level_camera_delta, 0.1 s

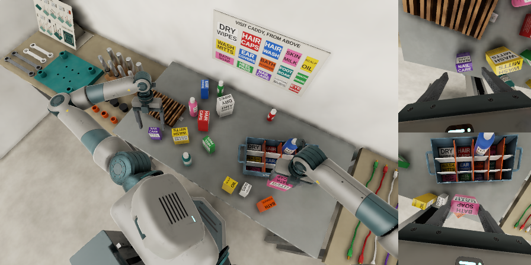R 306 875 198, 1 100 -1, 95 -1 -32, 79. L -268 965 497, -3 94 -34, 100 0 -8, 104. Base. Camera 1890, -3 90 43, 100 3 0

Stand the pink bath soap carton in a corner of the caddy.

R466514552501489500497 L500500500500500500497 B500500500
